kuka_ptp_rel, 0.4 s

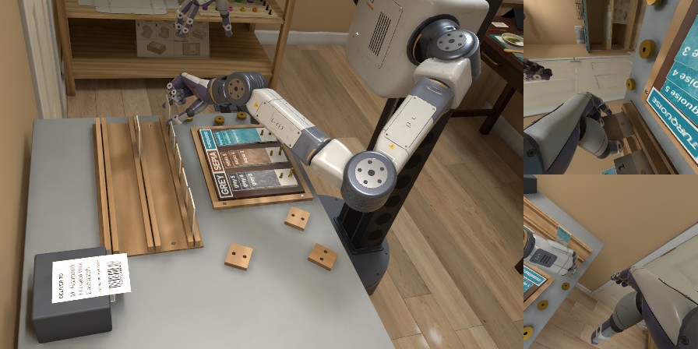R joints 92 41 -79 120 -118 92 -105, 520 -115 192, 0 0 -100, 100 0 0, 96, tips 15 -12 123, 21 106 124, 4 106 125, -13 107 122, -28 104 102. L joints 56 35 -66 103 45 -42 -41, 625 29 58, 77 -2 -64, 2 100 0, 33, tips 15 -14 125, 15 -81 125, 6 -43 74, -10 -40 66, -21 -39 60. Torso joints 638. Camera 799 936 731, -33 -67 -67, -94 29 17

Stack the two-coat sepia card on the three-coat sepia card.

L: PTP_REL {A1 0.89, A2 0.11, A3 0.29, A4 0.57, A5 0.73, A6 -0.98, A7 0.18}
L: GRIP(17.2)
L: SET_thumb({thumb_x -0.1, thumb_y -4.6, thumb_z -0.2})
L: SET_index({index_x -0.1, index_y 4.9, index_z -0.2})
L: SET_middle({middle_x 0.0, middle_y 0.0, middle_z -4.5})
L: SET_ring({ring_x 0.1, ring_y 0.4, ring_z -4.2})
L: SET_little({little_x 1.2, little_y -0.1, little_z -4.5})
